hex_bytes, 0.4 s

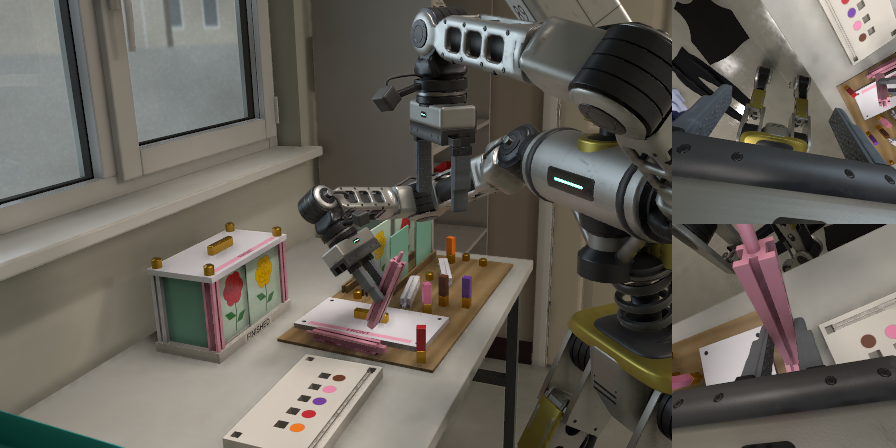R 67 474 1170, 55 76 -33, -58 7 -81, 24. L 133 213 875, 0 100 0, -25 0 97, 110. Base. Camera 626, -1 28 96, 100 4 0

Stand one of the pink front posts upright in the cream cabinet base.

8179DA834902B206A5FED800800800800800800000800800800
